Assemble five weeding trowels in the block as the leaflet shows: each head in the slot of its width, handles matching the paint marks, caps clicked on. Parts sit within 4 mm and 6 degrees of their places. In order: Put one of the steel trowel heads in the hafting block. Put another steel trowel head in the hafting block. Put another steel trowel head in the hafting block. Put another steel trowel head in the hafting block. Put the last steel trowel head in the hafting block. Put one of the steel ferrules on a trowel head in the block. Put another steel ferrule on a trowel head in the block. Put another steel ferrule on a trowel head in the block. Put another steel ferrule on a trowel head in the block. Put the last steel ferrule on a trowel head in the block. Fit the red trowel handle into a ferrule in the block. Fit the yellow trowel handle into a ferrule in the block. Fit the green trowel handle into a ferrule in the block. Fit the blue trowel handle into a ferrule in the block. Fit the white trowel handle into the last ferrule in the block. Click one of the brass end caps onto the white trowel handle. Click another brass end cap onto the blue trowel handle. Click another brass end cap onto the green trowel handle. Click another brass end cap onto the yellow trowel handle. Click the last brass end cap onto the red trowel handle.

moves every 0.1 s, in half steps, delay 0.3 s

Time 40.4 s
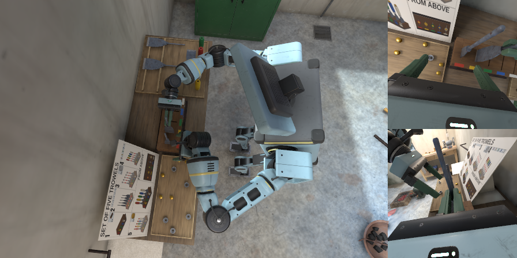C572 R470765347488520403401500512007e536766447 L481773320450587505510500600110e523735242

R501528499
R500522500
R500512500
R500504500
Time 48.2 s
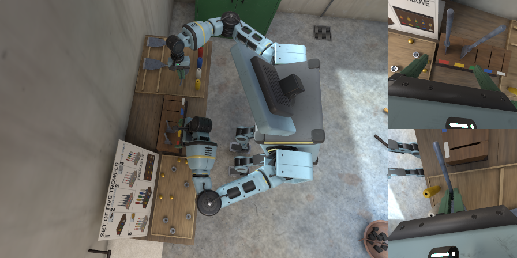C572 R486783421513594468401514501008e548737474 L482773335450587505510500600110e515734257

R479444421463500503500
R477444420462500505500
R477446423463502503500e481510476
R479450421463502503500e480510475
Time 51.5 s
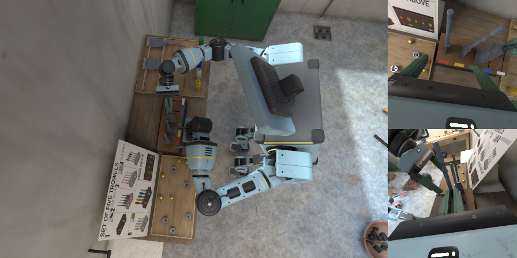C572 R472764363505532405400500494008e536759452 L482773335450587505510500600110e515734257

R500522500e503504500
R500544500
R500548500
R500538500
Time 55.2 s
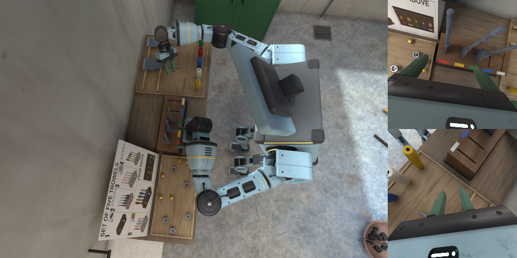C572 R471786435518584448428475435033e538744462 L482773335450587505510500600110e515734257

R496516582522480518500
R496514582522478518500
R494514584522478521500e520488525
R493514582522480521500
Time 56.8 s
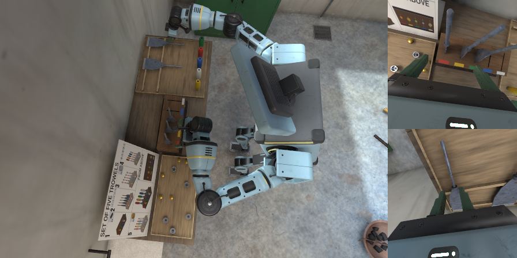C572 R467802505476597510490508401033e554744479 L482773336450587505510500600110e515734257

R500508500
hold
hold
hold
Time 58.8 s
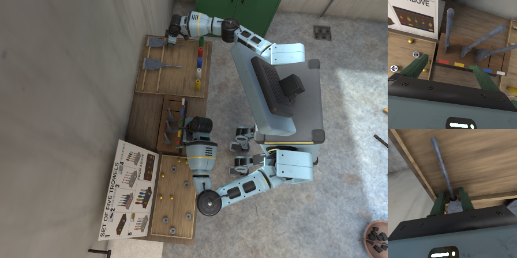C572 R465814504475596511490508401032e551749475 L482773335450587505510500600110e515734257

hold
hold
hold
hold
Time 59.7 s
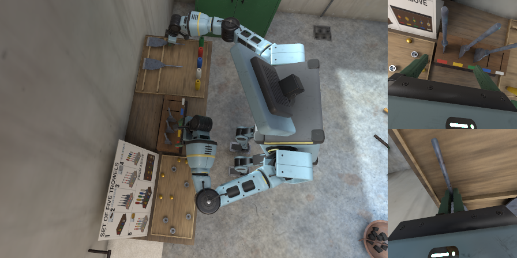C572 R465811503476596511489509401007e552749476 L483773339450587505510500599110e515734258

R509456422476522482500 L503500534
R510460423476522482500e477480483 L502500524
R509460422476522482500e478480482 L502500513
R509458422477522481500e477484478 L501500504
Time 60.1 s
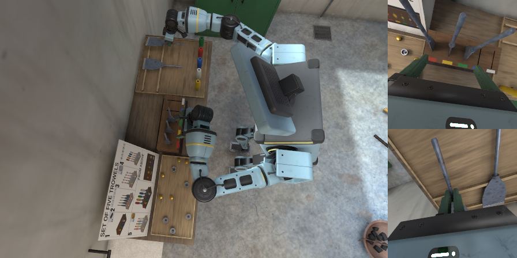C572 R467799490487599500478497403007e550743475 L484773349450587505510500600110e511734269

R509458422477522481500e477488478
R507458423476522482500e483490481 L500500500
R507460423476522482500e484492482
R507460421476522482500e487496485
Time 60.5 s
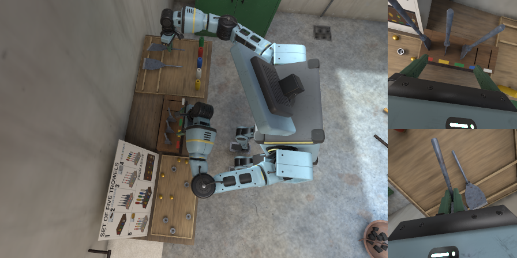C572 R469790474501599483460485410007e545739471 L484773351450587505510500600110e510734272

R507460421476522482500e487496487
R506462422476522482500
R506462422476522482500
R507466421477522481500
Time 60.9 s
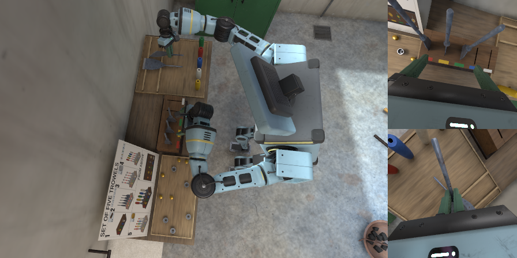C572 R470782456510593464443476422007e541738467 L484773351450587505510500600110e510734272

R507466421477522481500
R506468419476522482500
R504468421476522482500
R506470419476522482500e504514504
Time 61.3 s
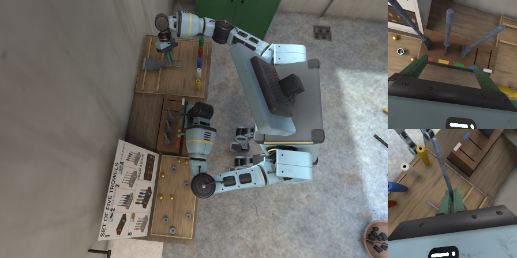C572 R472774439515583446427473438007e540738464 L484773351450587505510500600110e510734272

R506470419476522482500e506514506
R504472421477524481500e506520506
R503472419477524481500e507524504
R503474419476522482500e507524504
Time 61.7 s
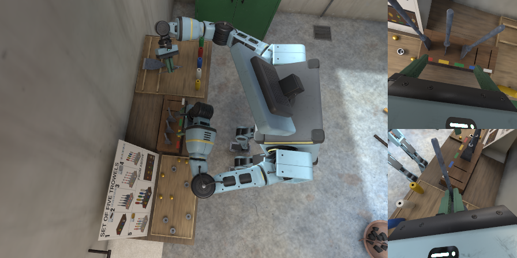C572 R473767421516569429414475456007e540742464 L484773351450587505510500600110e510734272

R503472419476522482500
R503474419476524482500
R501472421476524482500
R500480425476522482500
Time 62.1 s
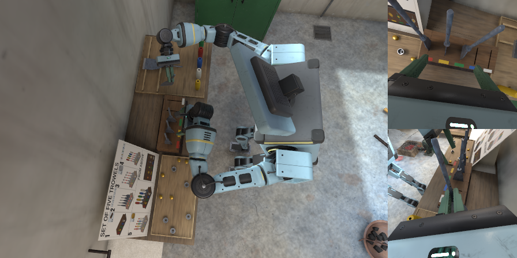C572 R474761403512553416405482475007e541746465 L484773351450587505510500600110e510734272

R499492432477520483500
R496506452483516486500
R497516472487512490500
R497516486491508494500
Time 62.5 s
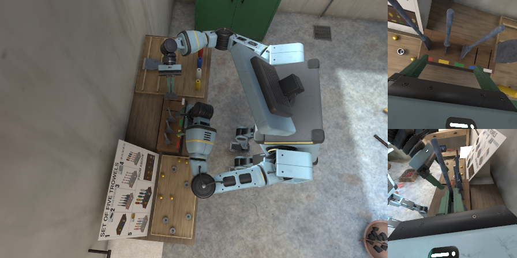C572 R474756386503535406400493494007e542753465 L484773351450587505510500600110e510734272

R498510493497504497500
hold
R500502500
hold
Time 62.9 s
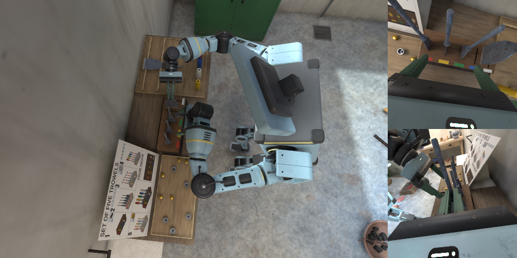C572 R473759380498527404400500502007e543759464 L484773351450587505510500600110e510734272

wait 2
R501506496497502500500
R501512490
R501514490
R500508492e497498497
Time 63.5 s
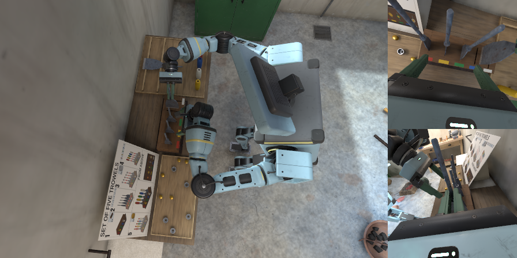C572 R473760380498528404400500502007e544759464 L484773351450587505510500600110e510734272

R500506494
hold
R501502499
hold
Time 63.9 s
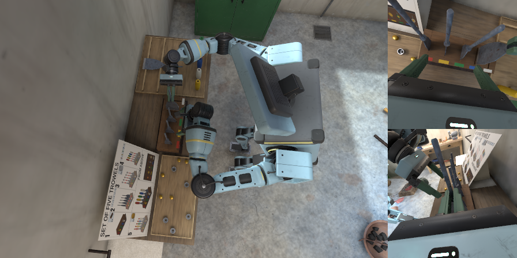C572 R473762378497526404400500503007e544760463 L484773351450587505510500600110e510734272

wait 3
R500504500
R500508500
R500512500
R499510501
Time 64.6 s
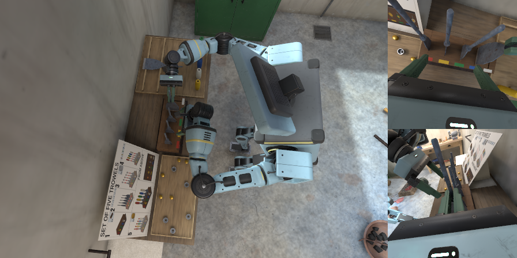C572 R473763377497526404400500503007e544760463 L484773351450587505510500600110e510734272

R500506500
hold
hold
hold
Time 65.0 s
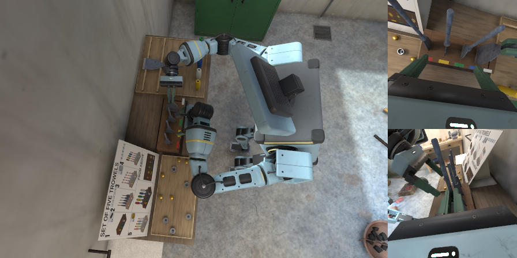C572 R473765377497526404400500503007e544761463 L484773351450587505510500600110e510734272

R500522500
R501544501
R501548501
R500536500
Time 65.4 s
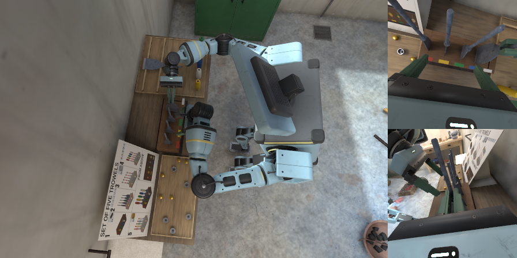C572 R473766377497526404400500503007e544762463 L484773351450587505510500600110e510734272

R500528500
R500522500
R500512500
R500504500
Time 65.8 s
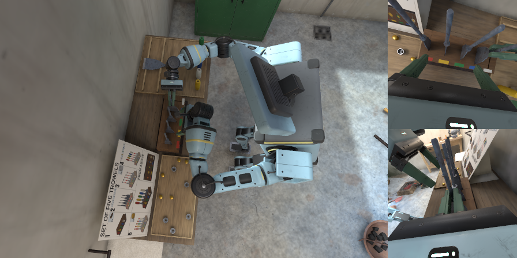C572 R473776377497526404400500503007e545767461 L484773351450587505510500600110e510734272

hold
hold
R500500500499500501525
hold
hold
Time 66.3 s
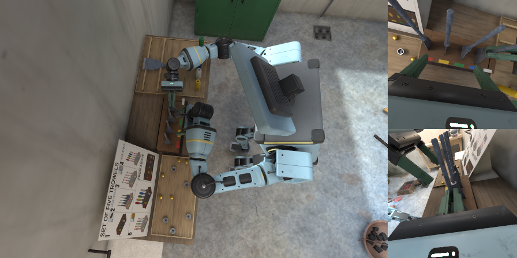C572 R473778377497527404400500503007e546768461 L484773351450587505510500600110e510734272

hold
hold
hold
R502490527
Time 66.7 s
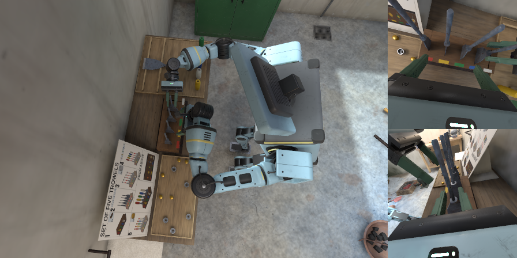C572 R473778377497526403400499503032e546768461 L484773351450587505510500600110e510734272

R501482554503498500500
R500488566510492507500e502470521
R498500565514484514500e493466513
R495508557519480518500e487470502
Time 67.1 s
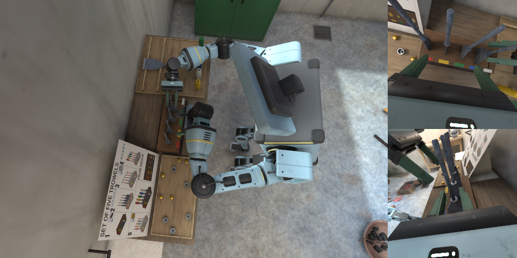C572 R473777379497526403400500503032e546767462 L484773351450587505510500600110e510734272

R497514547523480519500
R495516543523480519500
R495518543523478519500
R497518544523478519500
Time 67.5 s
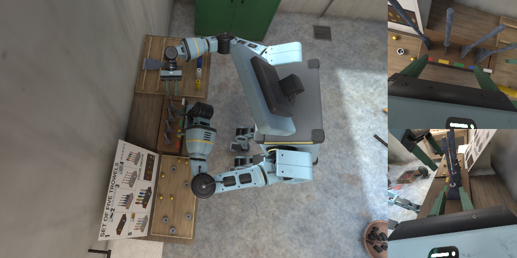C572 R473777395504538407401489491032e545760465 L484773351450587505510500600110e510734272

R495516545524480521500
R494518544524480521500
R494516544522480521500
R494516544522478521500
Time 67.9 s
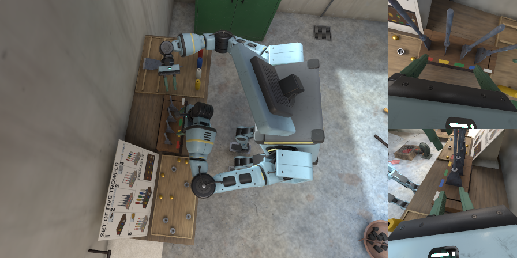C572 R472780403511552415406479475032e542756463 L484773351450587505510500600110e510734272

R494516547523478519500
R492516545523480519500
R492516545523480519500
R492516545523480519500
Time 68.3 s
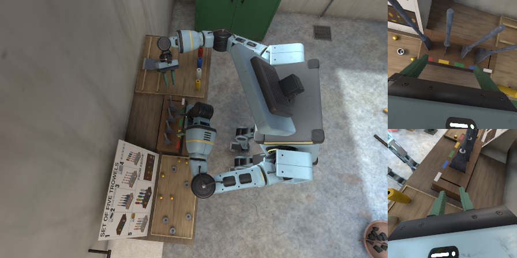C572 R471784413514568428415470456032e540751462 L484773351450587505510500600110e510734272

R491514547523480519500
R491514547523480519500e506480508
R491516547522480521500
R491514547522480521500
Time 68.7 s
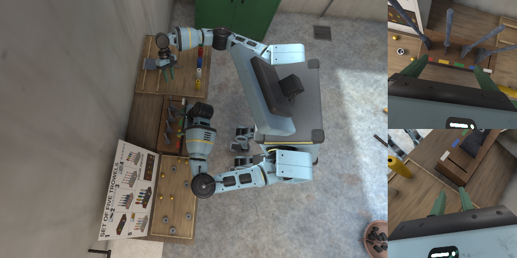C572 R469787423513581443428468438032e539748462 L484773351450587505510500600110e510734272

R491516547523480519500
R489512545523480519500
R489512545523480519500
R489512545523478522500
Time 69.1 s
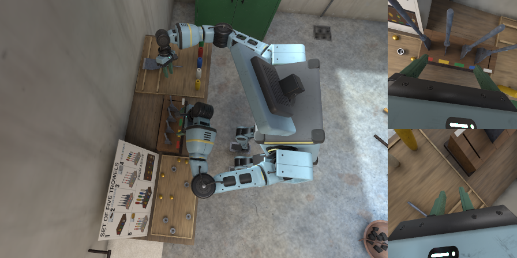C572 R467791435506592461446471421032e541745465 L484773351450587505510500600110e510734272

R489512545522478521500
R489512545523480519500
R488512547523480519500
R488512547522480521500
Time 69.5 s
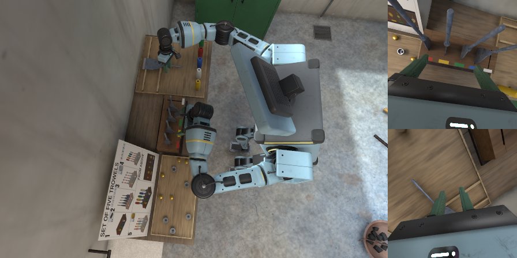C572 R465794445496598478464478409032e544744468 L484773351450587505510500600110e510734272

R489514545522480521500
R491524541520482519500e520498522
R492536534517484517500e517506517
R493542521510490510500
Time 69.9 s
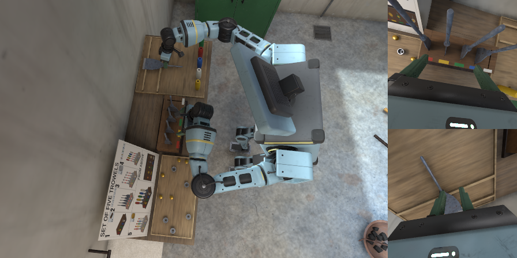C572 R463796454485599492479489403032e547744472 L484773351450587505510500600110e510734272

R497540506
R500530500
R500518500
R500508500
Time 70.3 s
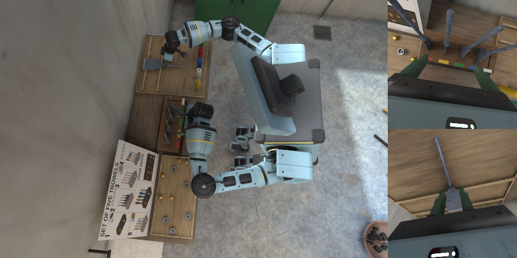C572 R461803461474597502491499400032e550746475 L484773351450587505510500600110e511734272

hold
R500500500
hold
hold
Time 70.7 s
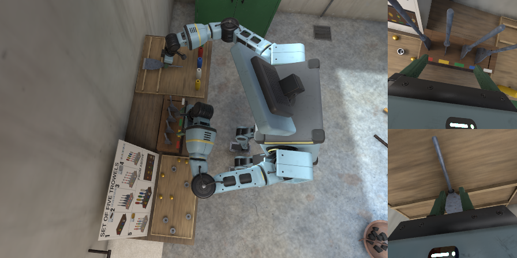C572 R461808461474597502491500400032e550748475 L484773351450587505510500600110e511734272

R503514503
R506526506500502500500
R504532507
R501530504
R500520500
hold
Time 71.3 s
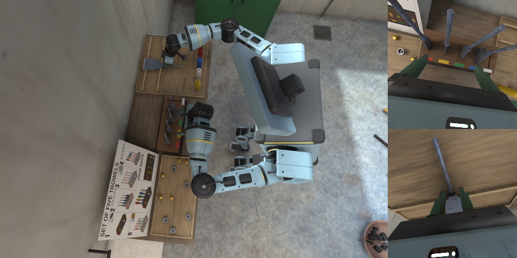C572 R461811462474597502490500400032e551749475 L484773351450587505510500600110e511734272

hold
hold
hold
R500502500500500500468
